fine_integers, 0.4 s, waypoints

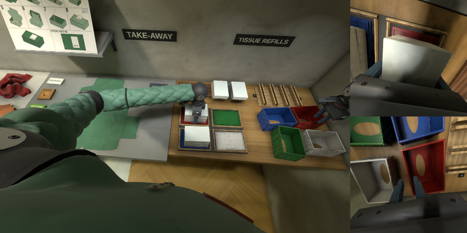R 763 -571 121, 0 0 -100, 94 34 0, 26. L 649 59 38, 1 -1 -100, 97 23 1, 100. Base. Camera 130 17 825, 50 16 -85, 30 -95 0
76283,-57094,12084,18011,25728,51,2578,64854,5874,3765,19351,24569,-71,10012,0,0,0

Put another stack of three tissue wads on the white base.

76272,-57072,12104,18010,25726,54,2578,64797,5874,5689,19353,24565,-82,10003,-2,4,-2
